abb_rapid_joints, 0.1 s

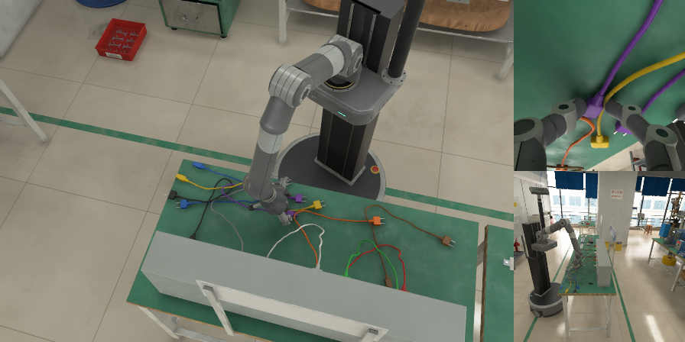R joints -6 55 -3 105 -141 -46 -58, 488 95 805, -29 24 -93, -65 -76 1, 23, tips 0 -28 176, 30 125 157, 0 18 179, -30 125 156. Torso joints 843. Base. Camera 1091 554 2471, -35 -35 -87, -64 77 -5
MoveAbsJ [-5.8,55.0,-2.8,105.3,-140.5,-45.9,-58.2], vmax, fine, tool0;
g_MoveTo 22.8;
Set_thumb [0.0,-28.5,175.8];
Set_index [30.3,124.6,157.1];
Set_middle [0.0,17.6,179.2];
Set_ring [-30.3,124.6,156.4];
Set_torso [842.7];
Set_base [0.0,0.0,0.0];

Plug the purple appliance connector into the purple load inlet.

MoveAbsJ [-5.8,55.2,-2.8,105.3,-140.5,-45.7,-58.2], vmax, fine, tool0;
g_MoveTo 2.3;
Set_thumb [0.0,0.2,163.8];
Set_index [30.3,119.1,161.6];
Set_middle [0.0,-24.2,154.1];
Set_ring [-30.3,120.3,160.8];
